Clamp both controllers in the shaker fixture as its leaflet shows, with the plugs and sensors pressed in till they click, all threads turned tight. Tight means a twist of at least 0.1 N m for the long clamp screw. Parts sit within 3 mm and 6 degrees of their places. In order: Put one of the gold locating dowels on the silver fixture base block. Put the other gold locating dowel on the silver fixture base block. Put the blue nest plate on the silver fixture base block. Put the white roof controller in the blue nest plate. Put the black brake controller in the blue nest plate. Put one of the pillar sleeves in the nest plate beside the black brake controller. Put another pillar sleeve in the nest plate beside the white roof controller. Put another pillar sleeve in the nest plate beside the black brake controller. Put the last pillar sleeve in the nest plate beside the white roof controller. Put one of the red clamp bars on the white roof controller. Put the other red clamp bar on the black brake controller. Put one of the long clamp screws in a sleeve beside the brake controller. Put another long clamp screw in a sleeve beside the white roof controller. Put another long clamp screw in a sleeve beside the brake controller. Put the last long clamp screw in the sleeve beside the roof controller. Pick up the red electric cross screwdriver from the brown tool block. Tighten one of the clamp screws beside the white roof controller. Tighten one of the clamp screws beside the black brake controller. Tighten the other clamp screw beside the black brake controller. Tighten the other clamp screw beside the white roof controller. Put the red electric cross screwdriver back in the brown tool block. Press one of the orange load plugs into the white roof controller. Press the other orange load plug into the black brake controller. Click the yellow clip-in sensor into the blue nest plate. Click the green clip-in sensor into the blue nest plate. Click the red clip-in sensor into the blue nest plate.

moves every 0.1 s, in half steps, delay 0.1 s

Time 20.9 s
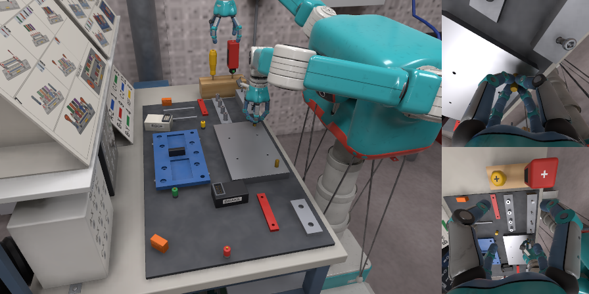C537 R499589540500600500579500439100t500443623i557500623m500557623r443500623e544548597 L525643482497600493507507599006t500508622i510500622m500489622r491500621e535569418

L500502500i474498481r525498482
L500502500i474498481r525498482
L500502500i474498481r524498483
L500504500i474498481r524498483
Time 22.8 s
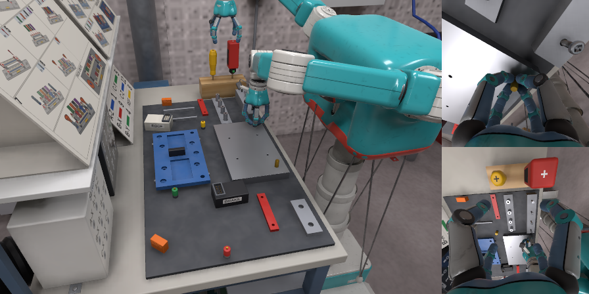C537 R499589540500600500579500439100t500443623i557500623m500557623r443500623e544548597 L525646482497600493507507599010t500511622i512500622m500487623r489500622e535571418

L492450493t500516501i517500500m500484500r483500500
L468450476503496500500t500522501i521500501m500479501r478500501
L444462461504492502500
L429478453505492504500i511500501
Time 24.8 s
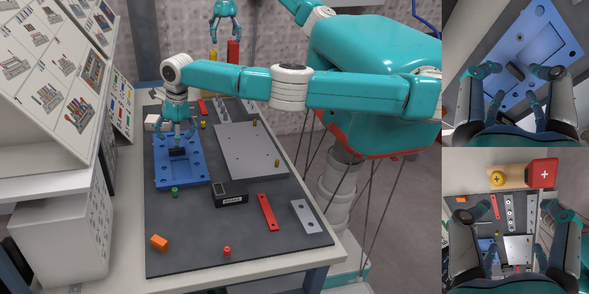C537 R499589540500600500579500439100t500443623i557500623m500557623r443500623e544548597 L462633440488599503481495598057t500535623i535500623m500465623r465500623e533575406

hold
hold
L502516499
L502534499501498502500
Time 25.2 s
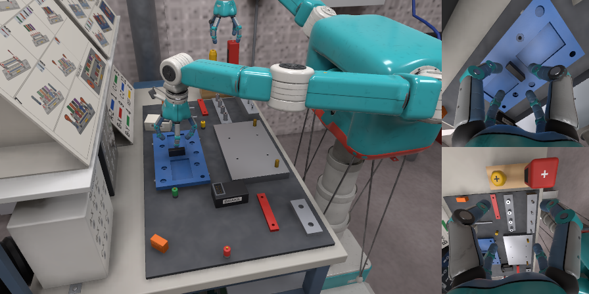C537 R499589540500600500579500439100t500443623i557500623m500557623r443500623e544548597 L462633440488599503481495598057t500535623i535500623m500465623r465500623e533575406

L502540499
L502536499
L501534502
L500526500498500501500
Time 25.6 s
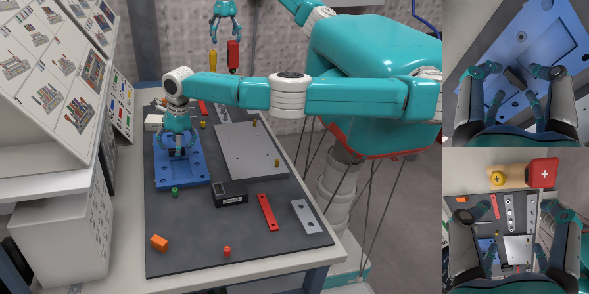C537 R499589540500600500579500439100t500443623i557500623m500557623r443500623e544548597 L462642440487599504481494598057t500535623i535500623m500465623r465500623e533579405

L502514499
L503502500500500500500
hold
hold
hold
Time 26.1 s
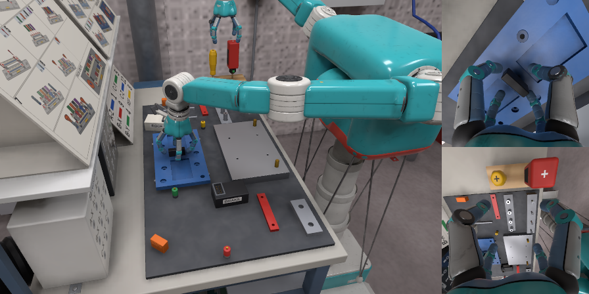C537 R499589540500600500579500439100t500443623i557500623m500557623r443500623e544548597 L462645440487599503480495598057t500535623i535500623m500465623r465500623e533582406

hold
Lt500492500i492500500m500509500r508500500
Lt500488500i488500500m500513500r512500500
Lt500488500i488500500m500513500r512500500
Lt500488500i491500500m500513500r499500500
L500498500t500488500i500500499m500513499
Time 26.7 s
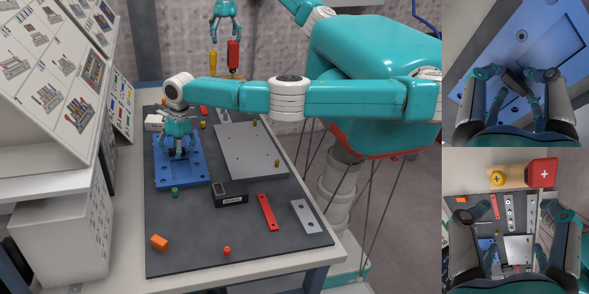C537 R499589540500600500579500439100t500443623i557500623m500557623r443500623e544548597 L462645440487599503481495598037t500525623i530500624m500475624r469500624e533581406

Lt500488500i501500499m500513500
Lt500498498i490500497m500506497r511500497
Lt500491492i473500488m500518487r528500489
Lt500481483i458500474m500530472r542500475
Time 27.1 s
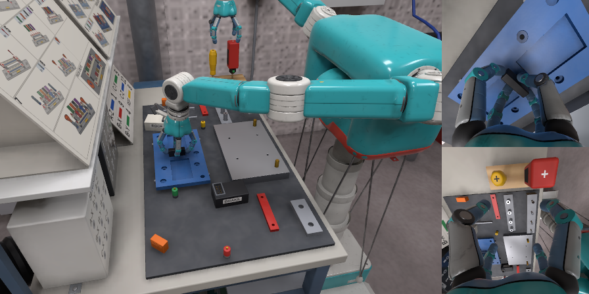C537 R499589540500600500579500439100t500443623i557500623m500557623r443500623e544548597 L462645440487599503481495598013t500513623i530500624m500486624r467500624e533582407

Lt500475478i451500460m500536462r549500462
L503482500t500477481m500534465
L507460502t500478482m500534466r548500463
L521446505i453500461
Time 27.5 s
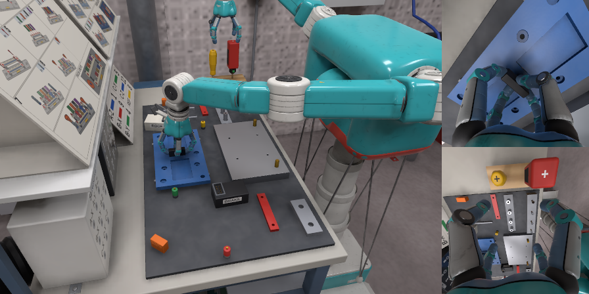C537 R499590540500600500579500439100t500443623i557500623m500557623r443500623e544548597 L462645440488599503481495598008t500511619i527500623m500490620r470500622e533581406

L549446509
L571458513m500534467
L582462517
L590466518
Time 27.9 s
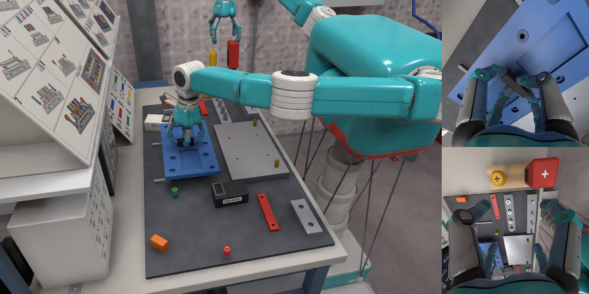C537 R499589540500600500579500439100t500443623i557500623m500557623r443500623e544548597 L471637442487599503481494598008t500510619i527500623m500490620r470500622e533573394

L590466518
L585468517
L568472515
L548476512
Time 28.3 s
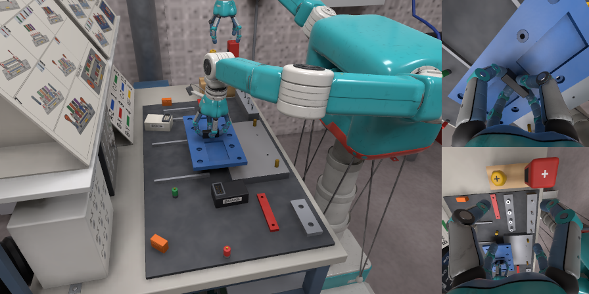C537 R499589540500600500579500439100t500443623i557500623m500557623r443500623e544548597 L490632446487599503481494598008t500510619i527500623m500490620r470500622e535565384

L526484506t500479483
hold
hold
L501490502
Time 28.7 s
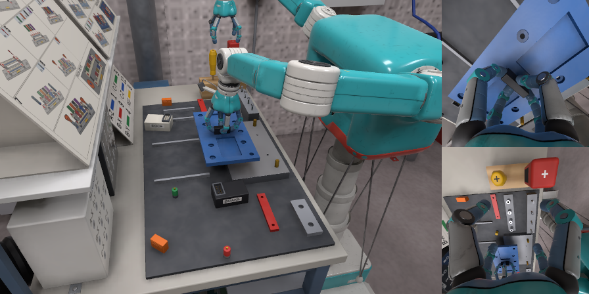C537 R499589540500600500579500439100t500443623i557500623m500557623r443500623e544548597 L496630447487599504480494598008t500510619i527500623m500490620r470500622e536563382

hold
hold
L504490502
L504488502
hold
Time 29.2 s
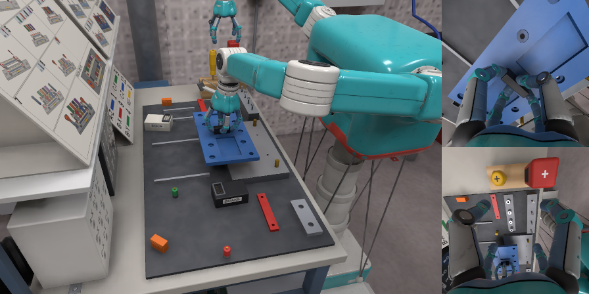C537 R499589540500600500579500439100t500443623i557500623m500557623r443500623e544548597 L496630447488599504480494598008t500511619i527500623m500490620r470500622e536563382

Lt500479484i453500460m500533468r548500462
hold
hold
L525492504
L550492511
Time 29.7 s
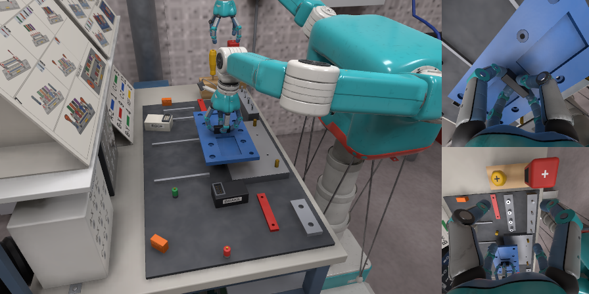C537 R499589540500600500579500439100t500443623i557500623m500557623r443500623e544548597 L496629447488599504480494598008t500510619i527500623m500490620r470500622e536563382

L569490514499500498500
L576490516498500497500e504482499
L565494514e504482502
L549500509499500498500
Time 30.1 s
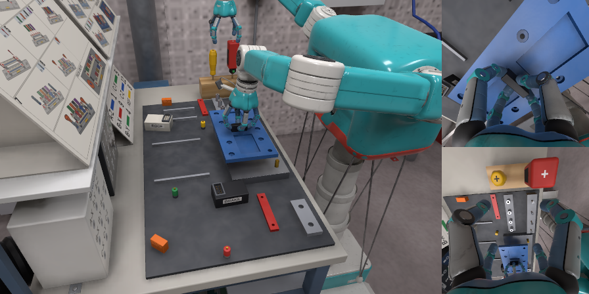C537 R499589540500600500579500439100t500443623i557500623m500557623r443500623e544548597 L509629450489599503480495598008t500510619i527500623m500490620r470500622e537560381

L528508504t500480485m500533469
L511514502
L503508500
hold
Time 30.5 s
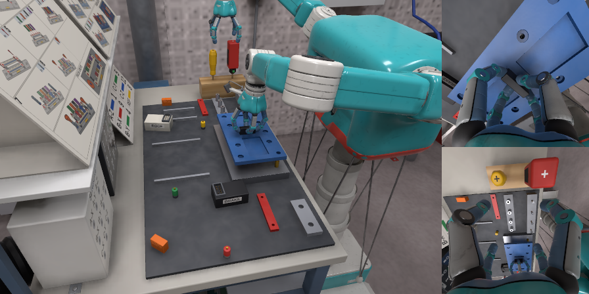C537 R499589540500600500579500439100t500443623i557500623m500557623r443500623e544548597 L516633451489599502480495598008t500511619i527500623m500490620r470500622e537561382

hold
hold
L503494500
L503498500
L503502500t500480486i453499459r548499461
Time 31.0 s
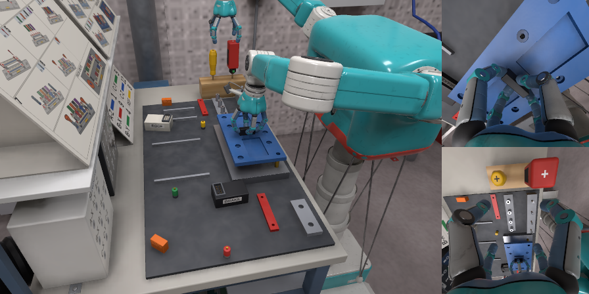C537 R499589540500600500579500439100t500443623i557500623m500557623r443500623e544548597 L516634451489599503480495598008t500511619i527500623m500490620r470500622e537561382

L503502500
L503502500
L503502500
L503502500
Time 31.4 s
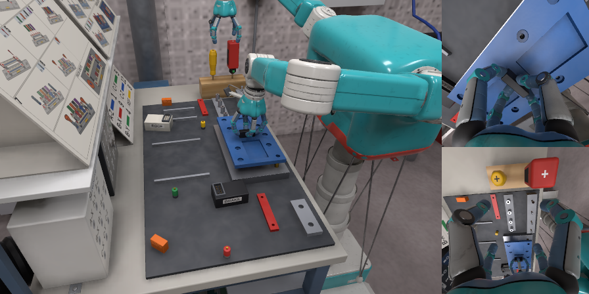C537 R499589540500600500579500439100t500443623i557500623m500557623r443500623e544548597 L516636451489599503480495598008t500511619i527500623m500490620r470500622e536563382

L503502500
L503502500
L502502499
L502502499
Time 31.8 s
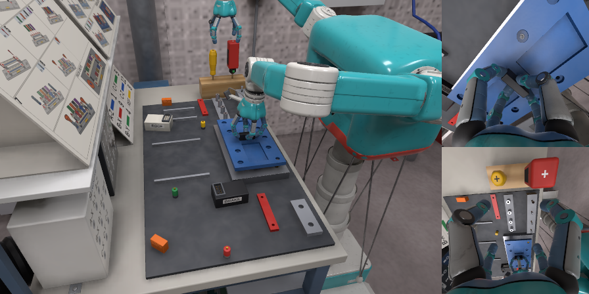C537 R499589540500600500579500439100t500443623i557500623m500557623r443500623e544548597 L516638451489599503480495598008t500511619i527500623m500490620r470500622e536564382

L503502500
L502502503i453499459m500533470r548499461
L501502502
L503502500
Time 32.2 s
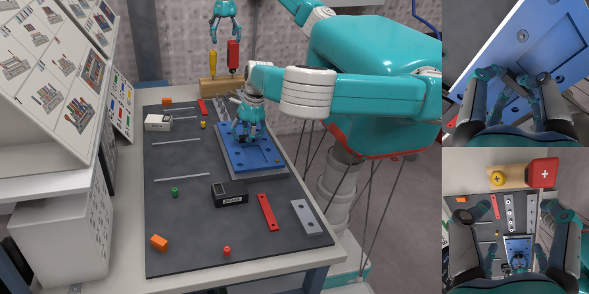C537 R499589540500600500579500439100t500443623i557500623m500557623r443500623e544548597 L516641451489599503480495598008t500511619i527500623m500490620r470500622e535566383

L503498500
L503496500
L503498500
hold
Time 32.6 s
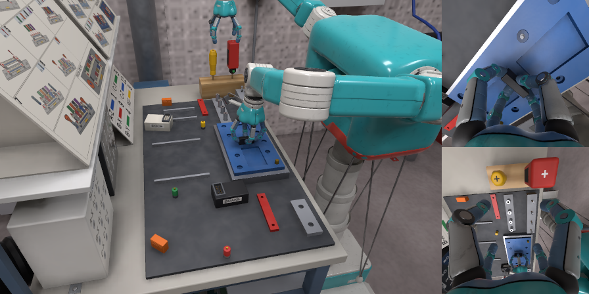C537 R499589540500600500579500439100t500443623i557500623m500557623r443500623e544548597 L516642451489599503480495598008t500510619i527500623m500490620r470500622e535567383

hold
L503492500
hold
Lt500481486i453499458r548499460
hold
L503492500
hold
Li453499458m500532471r548499460
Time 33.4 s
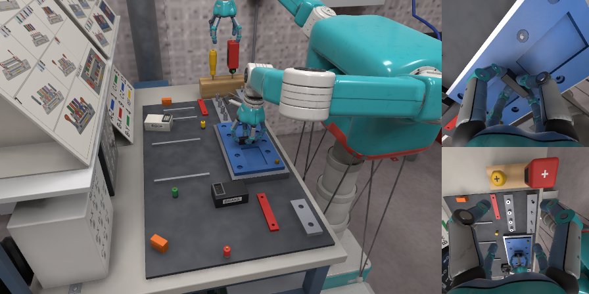C537 R499589540500600500579500439100t500443623i557500623m500557623r443500623e544548597 L516642451490599503480495598008t500511619i527500623m500490620r470500622e535567383

hold
R498500497 L503496500t500486491i461499474m500525481r539499476
R484512485 Lt500496498i486500496m500508496r514500496
R466524470501504502500 Lt500501500i501500500m500499500r499500500
R451536457501506502500 Lt500502500i502500500m500498500r498500500
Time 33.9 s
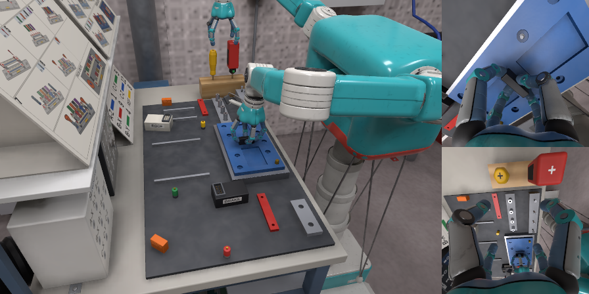C537 R497591539500600500579500439100t500443623i557500623m500557623r443500623e542548596 L516642451489599503480495598009t500511619i527500623m500489620r470500623e535567383

R439544448498506501500 Lt500503500i502500500m500498500r497500500
R436546443498506501500 Lt500505500i503500500m500496500r497500500
R436546443500506503500 Lt500517502i510500499m500481501r490500500
R436548443500506503500 Lt500517503i509500500m500482502r492500500
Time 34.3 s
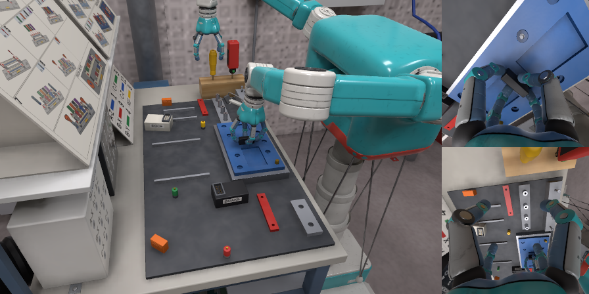C537 R482602526499600500576500435100t500443623i557500623m500557623r443500623e529551586 L516642451489599503480495598018t500516620i531500623m500485621r466500623e535566383

R434548444498508504500 Lt500514503i504500500m500485502r496500500
R434548444498508504500e452522434 Lt500507501i498500500m500492501r502500500
R436546443500506503500 Li496500500r505500500
R435546441500506503500 Lr506500500
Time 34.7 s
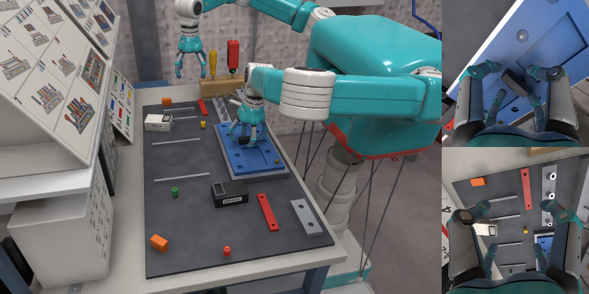C537 R467613514498600499572501431100t500443623i557500623m500557623r443500623e517556572 L516642451489599503480495598051t500533623i536500623m500468623r461500623e535566383

R435548441500506503500
R436546443500506503500
R436546443498506504500
R437546444498506504500
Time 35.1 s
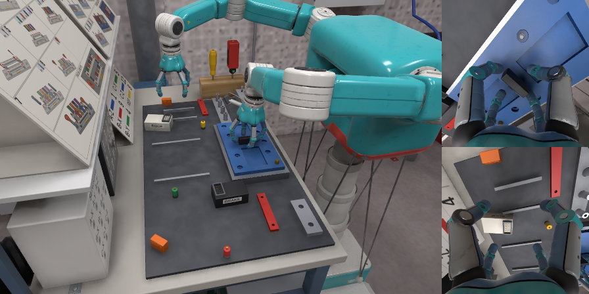C537 R452624500497600499569501427100t500443623i557500623m500557623r443500623e508564553 L516642451489599503480495598053t500533623i534500623m500467623r466500623e535566383

R441542449500506503500
R453530460500506503500
R469520471
R485508486 L503500500
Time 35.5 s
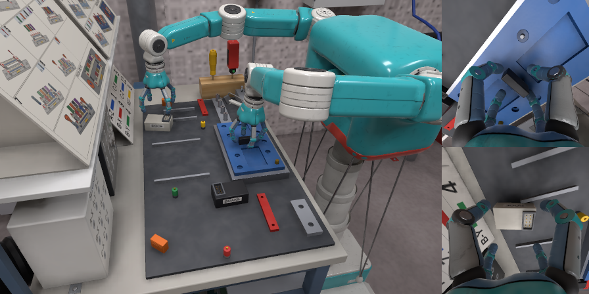C537 R441633490496600499566501424100t500443623i557500623m500557623r443500623e505574531 L516642451490599503480495598053t500533623i534500623m500467623r466500623e535566383

R498500497 L501496502
L501472502
L504448495
L511440467500500497500
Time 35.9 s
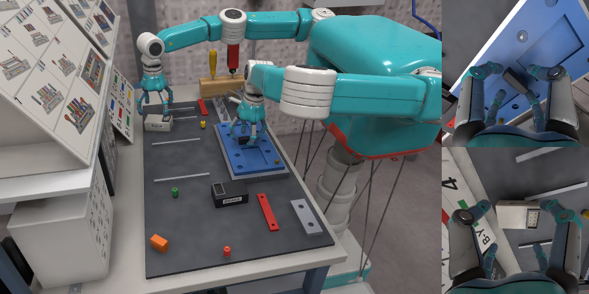C537 R439634489495600498565502424100t500443623i557500623m500557623r443500623e505576525 L516639451489599503480495598053t500533623i534500623m500467623r466500623e536565382

L517442438
L520452419499500498500
L523464409498500497500
L523468406498500494500
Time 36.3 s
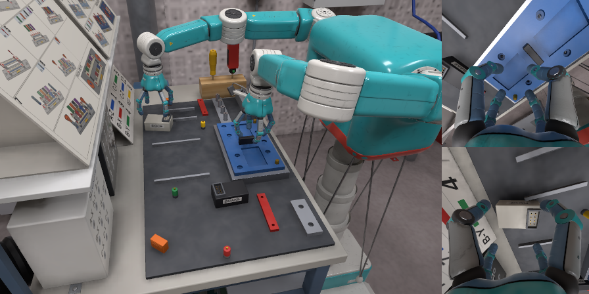C537 R439634489495600498566502424100t500443623i557500623m500557623r443500623e505576525 L519628437491600502480496598053t500533623i534500623m500467623r466500623e541558370

L522468405e558480420
L524468403499500496500e565480423
L525466405499502496500e570486427
L524468408499502496500e572490435
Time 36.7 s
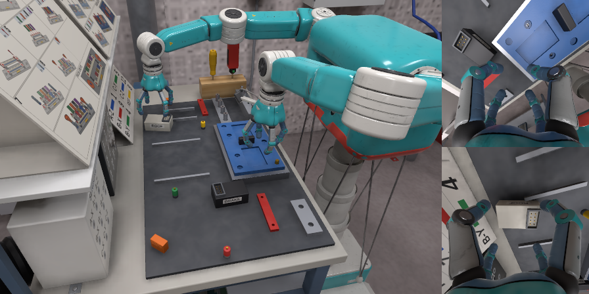C537 R439634489495600498565502424100t500443623i557500623m500557623r443500623e505576525 L524621415494600502480497598053t500533623i534500623m500467623r466500623e554554352

L523468406498500497500e577492439
L523466406498498497500e578492448
L524468408499500496500e579494455
L521468410499500496500e576496462
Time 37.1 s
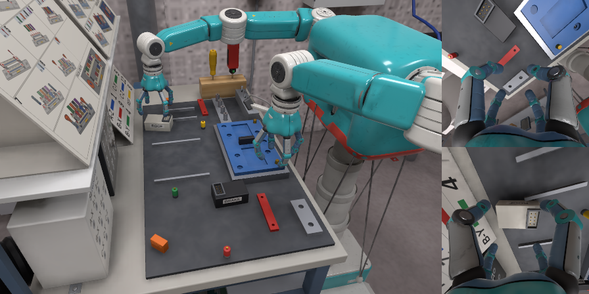C537 R439634489495600498566502424100t500443623i557500623m500557623r443500623e505576525 L529614395497600501480498598053t500533623i534500623m500467623r466500623e572552338

L520470416e570496471
L516476434498500497500
L511484455
L506492478
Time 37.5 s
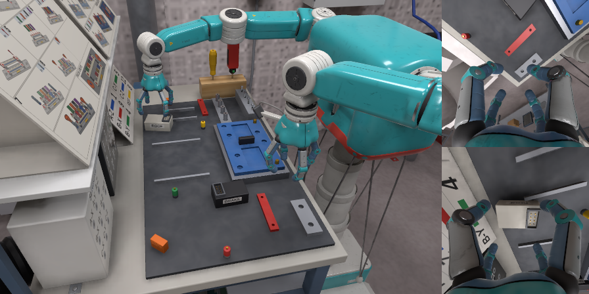C537 R439634489495600498566502424100t500443623i557500623m500557623r443500623e505576525 L533609378499600500480500598053t500533623i534500623m500467623r466500623e587551331

L504496495
L503496500
hold
R503502500 Lt500506500i505500500m500494500r495500500
R506518498 Lt500514500i513500500m500486500r486500500
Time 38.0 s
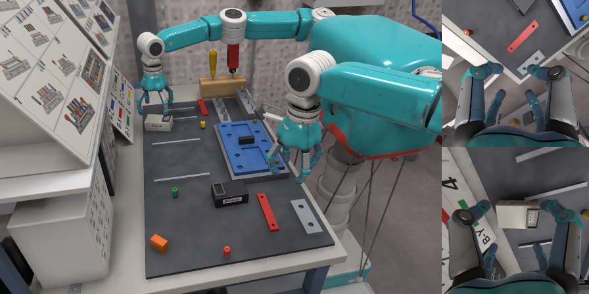C537 R439634489495600498566502424100t500443623i557500623m500557623r443500623e505576525 L533609376499600500480500598053t500533623i534500623m500467623r466500623e589551330

R508532497 Lt500522500i521500500m500478500r479500500
R504536499 Lt500518500i519500500m500481500r481500500
R504536499
R503532500
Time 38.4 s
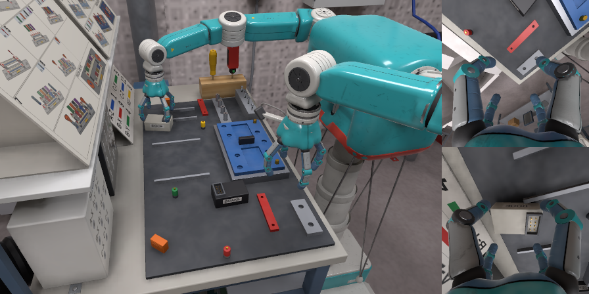C537 R440639489495600498565502424100t500443623i557500623m500557623r443500623e505579526 L533609376499600500480500598085t500550623i548500624m500452624r452500624e589551330

R501526502
R501514502
hold
hold
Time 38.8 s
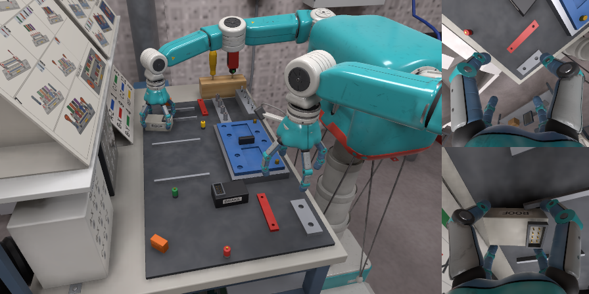C537 R440647489495600498565502424100t500443623i557500623m500557623r443500623e505583525 L533609376499600500480500598100t500557623i557500623m500444623r444500623e589551330

hold
hold
L502498499
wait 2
Rt500502500i498500500m500498500r502500500 L501498502
Rt500512500i490500500m500490500r510500500
Rt500514500i487500500m500487500r513500500
Rt500510500i488500500m500488500r512500500
